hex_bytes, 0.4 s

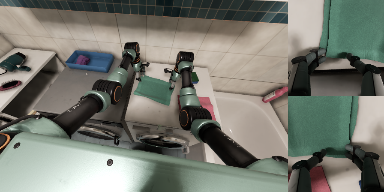R 194 596 473, -9 100 3, 26 -1 96, 47, tips 0 -33 145, 12 31 146, -12 31 146. L -20 596 552, 21 98 -2, -26 3 -97, 52, tips 0 35 146, 12 -34 146, -12 -34 146. Base. Head 9 57. Camera 1482, 0 84 54, 100 0 0

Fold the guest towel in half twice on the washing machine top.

81983F7FA8097A07FEA0780080080080080080080080080080D8488077957E180A951800800800800800800800800800800800800800800
